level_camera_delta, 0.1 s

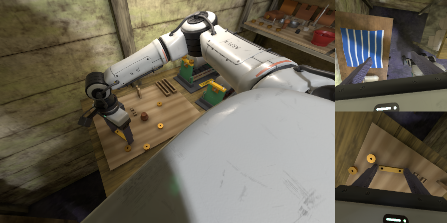R -190 505 296, 0 100 0, -82 0 58, 88. L -561 233 -88, 0 100 0, 69 0 72, 128. Base. Head -46 50. Camera 528, 0 77 64, 100 0 0

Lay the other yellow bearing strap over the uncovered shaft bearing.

R500500500500500500482 L500500500 B500500500
